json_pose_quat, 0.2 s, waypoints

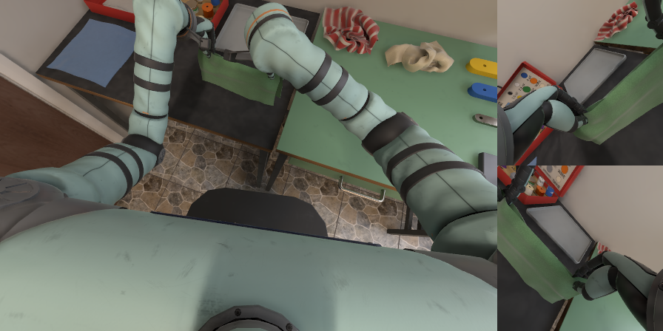R 484 8 141, -1 0 -100, 98 -21 -1, 1, tips 11 39 101, 19 48 106, 4 55 105. L 535 183 142, -1 0 -100, -98 21 1, 0, tips 11 -39 102, 18 -46 106, 3 -54 104. Base. Head 8 66. Camera 109 9 548, 29 6 -95, 14 -99 -2
{"right": {"position": [0.484, 0.008, 0.141], "rotation": [0.005, -0.778, -0.628, 0.004], "gripper": 0.001, "thumb": [0.011, 0.039, 0.101], "index": [0.019, 0.048, 0.106], "middle": [0.004, 0.055, 0.105]}, "left": {"position": [0.535, 0.183, 0.142], "rotation": [0.003, 0.628, -0.778, -0.002], "gripper": 0.000, "thumb": [0.011, -0.039, 0.102], "index": [0.018, -0.046, 0.106], "middle": [0.003, -0.054, 0.104]}, "base": [0.000, 0.000, 0.000], "head": [0.140, 1.152]}

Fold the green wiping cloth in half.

{"right": {"position": [0.484, 0.007, 0.141], "gripper": 0.000, "thumb": [0.016, 0.061, 0.089], "index": [0.016, 0.026, 0.094], "middle": [0.004, 0.045, 0.101]}, "left": {"position": [0.535, 0.184, 0.142], "thumb": [0.017, -0.065, 0.087], "index": [0.016, -0.021, 0.093], "middle": [0.003, -0.046, 0.101]}}
